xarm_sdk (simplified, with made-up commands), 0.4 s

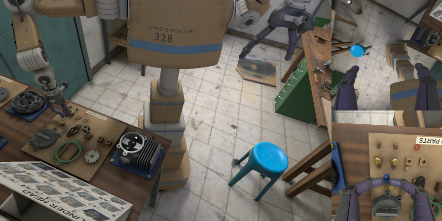R 198 -520 33, 0 0 -100, 44 90 0, 9, tips 0 -14 131, 0 12 131. L 345 219 485, 0 0 -100, 0 -100 0, 126, tips 0 75 146, 0 -74 147. Base. Camera 841 -165 790, -66 14 -74, 9 99 10
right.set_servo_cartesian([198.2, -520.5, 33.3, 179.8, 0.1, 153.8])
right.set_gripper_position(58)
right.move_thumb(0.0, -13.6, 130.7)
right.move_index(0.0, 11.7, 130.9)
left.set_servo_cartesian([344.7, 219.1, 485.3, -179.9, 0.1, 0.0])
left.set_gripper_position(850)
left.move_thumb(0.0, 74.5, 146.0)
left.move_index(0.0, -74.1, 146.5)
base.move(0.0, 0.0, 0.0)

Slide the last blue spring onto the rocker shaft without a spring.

right.set_servo_cartesian([244.6, -451.8, 78.3, 179.7, 0.1, 153.4])
right.set_gripper_position(0)
right.move_thumb(0.0, -4.5, 125.7)
right.move_index(0.0, 0.2, 124.5)
left.set_servo_cartesian([345.3, 219.9, 485.0, -179.9, 0.2, 0.0])
